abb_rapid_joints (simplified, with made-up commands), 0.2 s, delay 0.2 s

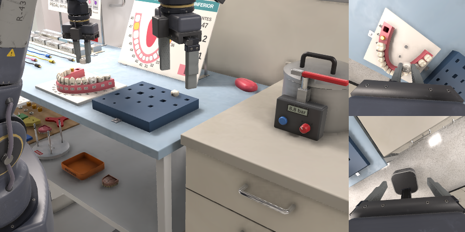R joints -27 20 -10 93 -16 73 30, 443 -139 253, 0 1 -100, -12 -99 -1, 110. L joints 43 35 19 73 -31 66 27, 476 507 112, 0 -1 -100, 71 -71 0, 24. Torso joints 516. Base. Camera 35 -781 511, 48 77 -42, 85 -53 -1
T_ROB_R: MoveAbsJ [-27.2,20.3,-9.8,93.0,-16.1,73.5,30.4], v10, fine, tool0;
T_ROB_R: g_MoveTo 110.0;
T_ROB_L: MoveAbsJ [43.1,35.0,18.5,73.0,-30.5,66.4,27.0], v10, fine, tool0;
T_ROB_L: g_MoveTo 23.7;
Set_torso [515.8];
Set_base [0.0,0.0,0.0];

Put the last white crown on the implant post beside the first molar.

T_ROB_L: MoveAbsJ [50.4,43.6,19.6,55.6,-31.0,71.9,-0.7], v400, fine, tool0;
T_ROB_L: g_MoveTo 0.5;
